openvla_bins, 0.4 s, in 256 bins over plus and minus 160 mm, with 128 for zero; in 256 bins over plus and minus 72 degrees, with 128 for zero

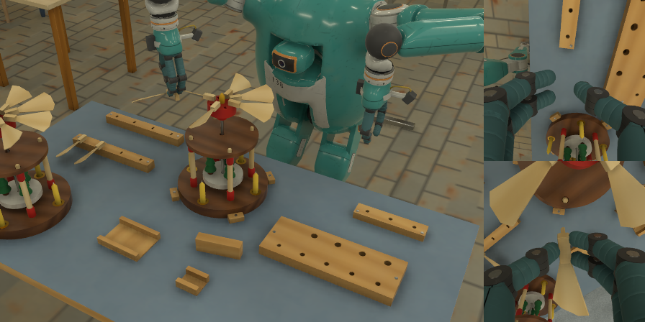R -163 -173 1293, 4 84 54, 45 47 -76, 8, tips 0 -12 145, 12 12 146, -12 13 146. L 292 -64 1256, 4 75 66, -44 60 -67, 18, tips 0 18 145, 12 -17 146, -12 -16 146. Base. Camera 1709, 0 -81 -59

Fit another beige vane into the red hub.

181 119 132 128 138 136 0 128 128 128 128 128 128 128 129 128 128 128 128 128 128 128 35 128 128 128 128 128 128 128 128 128 128 128 128
